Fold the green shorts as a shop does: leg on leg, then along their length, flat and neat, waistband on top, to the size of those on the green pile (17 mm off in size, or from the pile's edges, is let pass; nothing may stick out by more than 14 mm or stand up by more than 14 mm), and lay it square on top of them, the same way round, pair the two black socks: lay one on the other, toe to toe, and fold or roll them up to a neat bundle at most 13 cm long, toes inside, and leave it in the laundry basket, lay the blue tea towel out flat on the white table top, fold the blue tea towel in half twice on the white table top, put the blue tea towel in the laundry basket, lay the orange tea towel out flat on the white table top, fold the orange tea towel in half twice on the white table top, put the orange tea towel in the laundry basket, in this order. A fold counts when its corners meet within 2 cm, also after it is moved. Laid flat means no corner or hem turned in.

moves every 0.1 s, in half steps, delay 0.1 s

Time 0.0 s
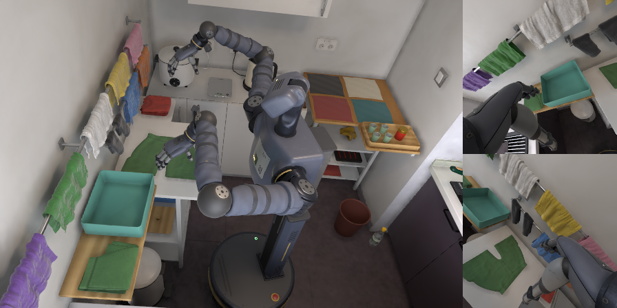C547 R461719577500600500403500477096t515488623i521606624m504606625r487607622l472604602e553705604 L464735458500600500597500523096t515512623i521394624m504394625r487393622l472396602e499689384

hold
B500500498
B500500494
B500500488
B500500481
B500500475
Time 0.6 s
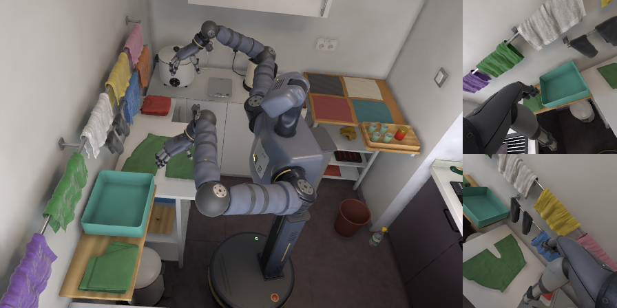C547 R464719580500600500402500479096t515488623i521606624m504606625r487607622l472604602e555705605 L463735461500600500598500521096t515512623i521394624m504394625r487393622l472396602e498689385

R501500502 B500500469
B500500463
B500500457
R502500501 B500500452
L501500502 B500500448
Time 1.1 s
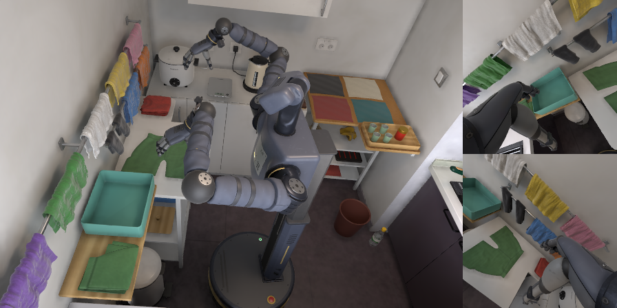C547 R479719594500600500400500492096t515488623i521606624m504606625r487607622l472604602e571705606 L463735476500600500600500508096t515512623i521394624m504394625r487393622l472396602e488689395

B500500443
R502500501 B500500438
B500500434
B500500430
R502498499 B500500426
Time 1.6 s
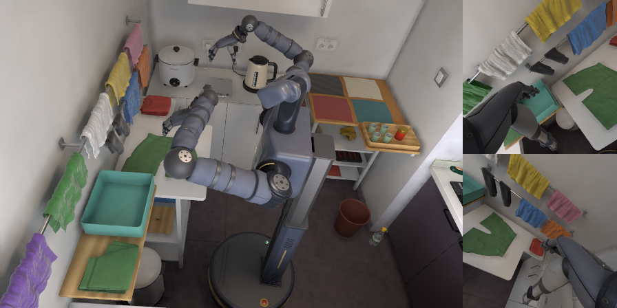C547 R509719612500600500401500515096t515488623i521606624m504606625r487607622l472604602e600705603 L466735501500600500599500485096t515512623i521394624m504394625r487393622l472396602e473689416

B500500423
B500500421
R502500501 B500500418
B500500416
B500500415
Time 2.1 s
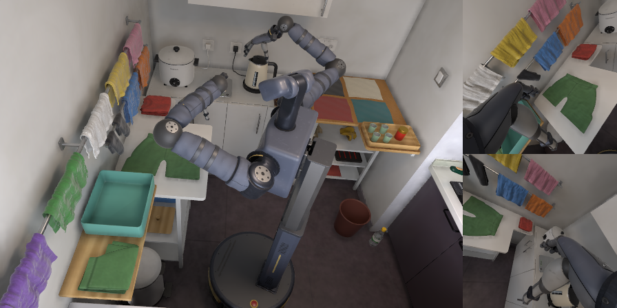C547 R552719625500600500410500543096t515488623i521606624m504606625r487607622l472604602e636705590 L479735531500600500590500457096t515512623i521394624m504394625r487393622l472396602e460689447

B500500414
B500500413
B500500412
B500500413
B500500414
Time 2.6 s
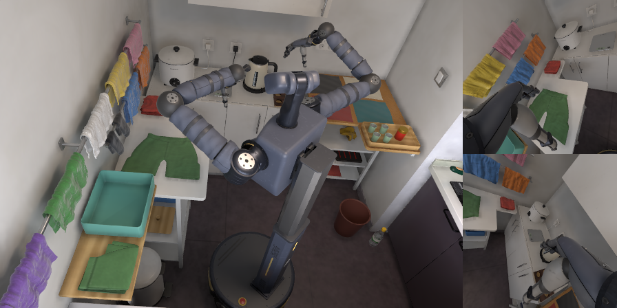C547 R601719624500600500428500569096t515488623i521606624m504606625r487607622l472604602e670705564 L502735558500600500572500431096t515512623i521394624m504394625r487393622l472396602e458689484

B500500415
B500500417
B500500419
B500500422
B500500424
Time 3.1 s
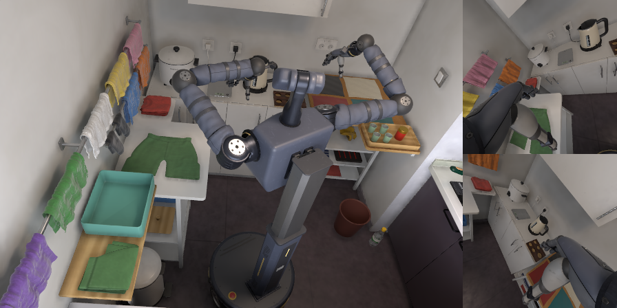C547 R646719608500600500452500588096t515488623i521606624m504606625r487607622l472604602e693705529 L531735575500600500548500412096t515512623i521394624m504394625r487393622l472396602e467689519

B500500428
B500500431
B500500436
B500500440
B500500445
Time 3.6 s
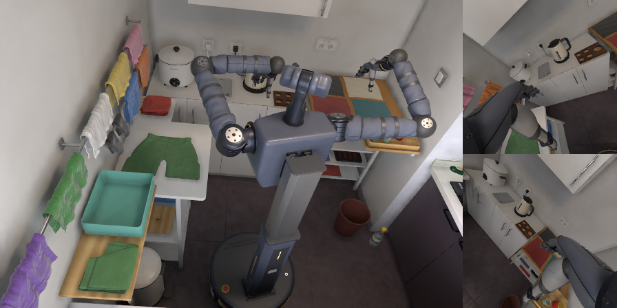C547 R675719587500600500474500597096t515488623i521606624m504606625r487607622l472604602e703705496 L556735582500600500526500403096t515512623i521394624m504394625r487393622l472396602e482689545

B500500450
R498500501 B500500455
B500500461
B500500467
R498498501 B500500472
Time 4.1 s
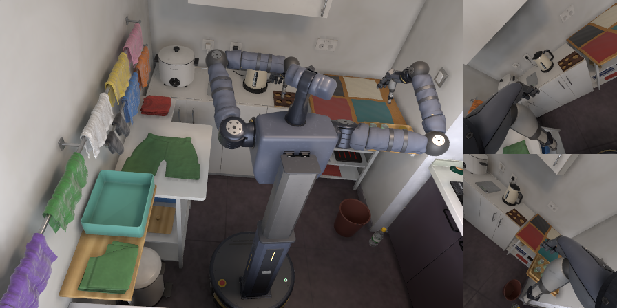C547 R695719565500600500494500600096t515488623i521606624m504606625r487607622l472604602e705705472 L578735583500600500507500400096t515512623i521394624m504394625r487393622l472396602e497689560

B500500478
B500500484
R498500501 L496500501 B500500491
B501500496
B506500500
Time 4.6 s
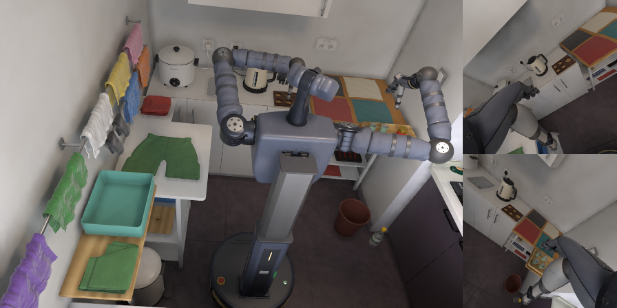C547 R701719557500600500500500600096t515488623i521606624m504606625r487607622l472604602e705705462 L584735583500600500500500400096t515512623i521394624m504394625r487393622l472396602e503689566

B517500501
B529500501
B539500500
B548500500
B556500500
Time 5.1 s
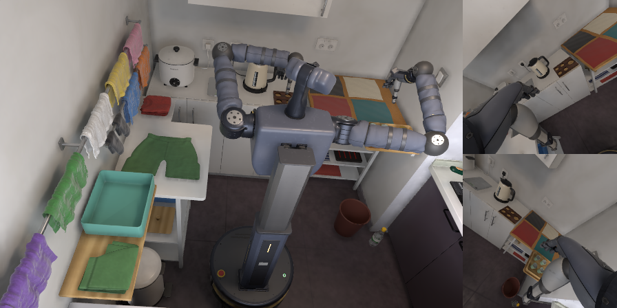C547 R700718570500600500500500600096t515488623i521606624m504606625r487607622l472604602e705705473 L584735596500600500500500400096t515512623i521394624m504394625r487393622l472396602e503689577

B562500500
B565500500
B567500500
B567500500
B566500500
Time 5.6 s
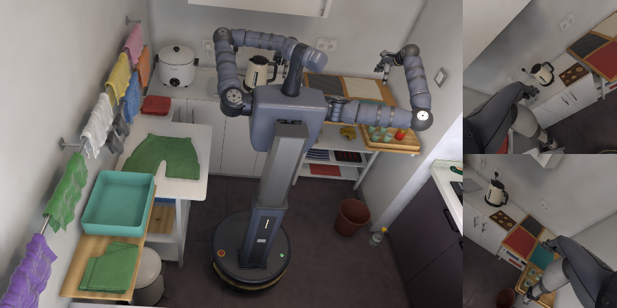C547 R700719605500600500500500600096t515488623i521606624m504606625r487607622l472604602e705705506 L584735631500600500500500400096t515512623i521394624m504394625r487393622l472396602e503689610

B561500501
B555500501
B547500500
B539500500
L500496492 B528500500
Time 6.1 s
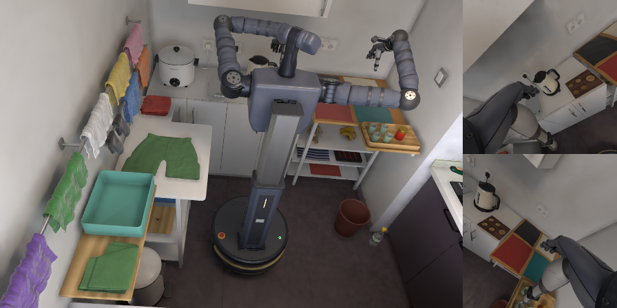C547 R700719636500600500500500600096t515488623i521606624m504606625r487607622l472604602e705705538 L584735661500600500500500400096t515512623i521394624m504394625r487393622l472396602e503689641

B517500500
B506500502
B500500511
B499500526
R497498497 L497498497 B500500543
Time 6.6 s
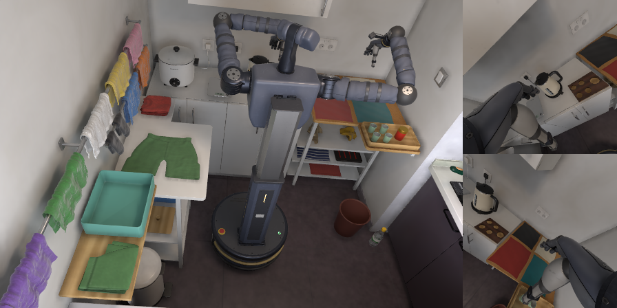C547 R699719643500600500498500600096t515488623i521606624m504606625r487607622l472604602e705705547 L582735666500600500502500400096t515512623i521394624m504394625r487393622l472396602e502689648

R493500509 L494502507 B500500556
B500500565
R495500505 L495502503 B500500570
R497498497 B500500570
B500500566
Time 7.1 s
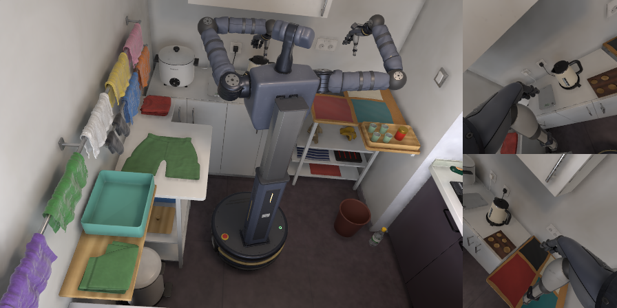C547 R675719670500600500475500597096t515488623i521606624m504606625r487607622l472604602e704705575 L556735666500600500525500403096t515512623i521394624m504394625r487393622l472396602e484689631

B500500558
L500500500 B500500547
B500500533
R504500499 L502500501 B500500516
R507500496 L504500499
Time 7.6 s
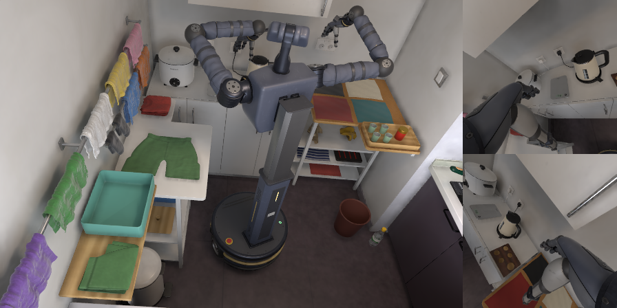C547 R653719686500600500459500591096t515488623i521606624m504606625r487607622l472604602e698705601 L537735661500600500541500409096t515512623i521394624m504394625r487393622l472396602e471689612

L507498498 B500500500
B500500503
B500500506
B500500508
B500500509
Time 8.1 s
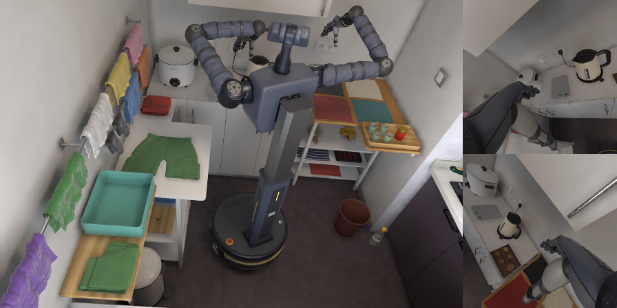C547 R653719687500600500458500591096t515488623i521606624m504606625r487607622l472604602e697705602 L537735661500600500542500409096t515512623i521394624m504394625r487393622l472396602e471689611

L498500499 B500500510
B500500512
B500500513
B500500514
B500500515
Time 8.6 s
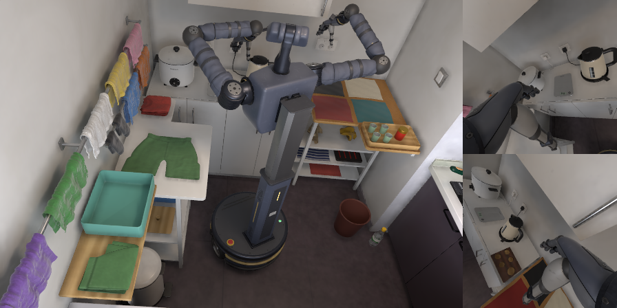C547 R648719690500600500454500589096t515488623i521606624m504606625r487607622l472604602e695705607 L533735659500600500546500411096t515512623i521394624m504394625r487393622l472396602e469689607

B500500516
B500500517
B500500517
B500500517
B500500518
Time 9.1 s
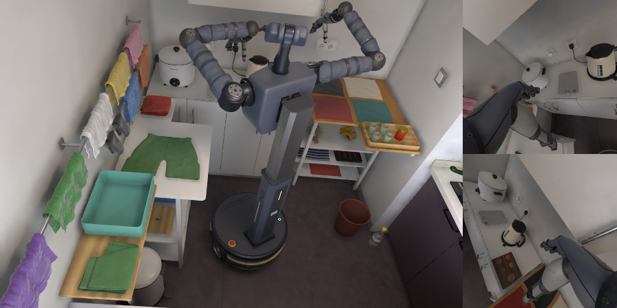C547 R639719694500600500449500586096t515488623i521606624m504606625r487607622l472604602e692705614 L526735656500600500552500414096t515512623i521394624m504394625r487393622l472396602e466689601

B500500518
B500500518
B500500517
B500500517
B500500517
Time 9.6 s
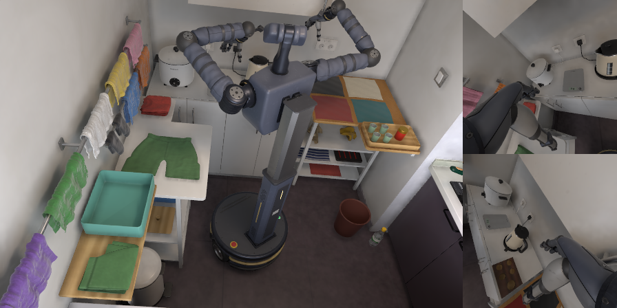C547 R630719698500600500443500582096t515488623i521606624m504606625r487607622l472604602e688705622 L519735653500600500557500418096t515512623i521394624m504394625r487393622l472396602e463689593

B500500516
B500500514
B500500513
B500500512
B500500511
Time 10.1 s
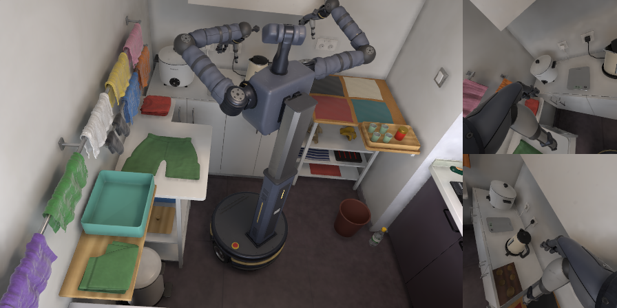C547 R622719701500600500439500579096t515488623i521606624m504606625r487607622l472604602e684705628 L514735650500600500562500421096t515512623i521394624m504394625r487393622l472396602e461689587

B500500510
B500500508
B500500507
B500500505
hold
